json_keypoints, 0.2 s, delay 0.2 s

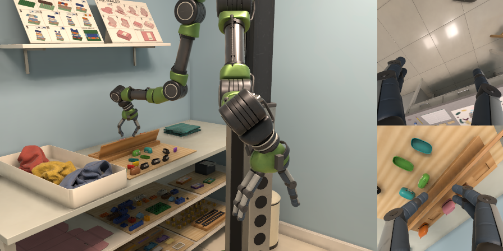R 353 -530 143, 13 -11 -99, 97 -17 15, 46, tips 0 -32 145, 12 31 147, -12 31 146. L 254 739 271, 0 0 -100, -100 0 0, 126, tips 0 75 145, 12 -74 147, -12 -74 147. Base. Camera 662 1355 632, -33 -92 -23, -94 34 -1
{"right": {"points": [337.5, -516.7, 261.5, 320.8, -524.1, 138.4, 385.2, -535.7, 148.1], "thumb": [0.0, -32.1, 145.4], "index": [11.5, 31.2, 146.6], "middle": [-11.5, 31.2, 146.4]}, "left": {"points": [253.9, 739.5, 390.9, 180.5, 739.4, 271.1, 326.6, 739.4, 270.8], "thumb": [0.0, 75.2, 145.4], "index": [11.5, -74.1, 146.5], "middle": [-11.5, -74.1, 146.5]}, "base": [0.0, 0.0, 0.000]}

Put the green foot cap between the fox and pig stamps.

{"right": {"points": [299.9, -475.3, 238.0, 303.2, -465.4, 114.0, 325.9, -526.4, 127.5], "thumb": [0.0, -31.5, 145.3], "index": [11.5, 31.3, 146.5], "middle": [-11.5, 32.0, 146.2]}, "left": {"points": [252.8, 740.4, 390.4, 179.6, 740.3, 270.5, 325.7, 740.3, 270.4]}, "base": [0.0, 0.1, 0.000]}
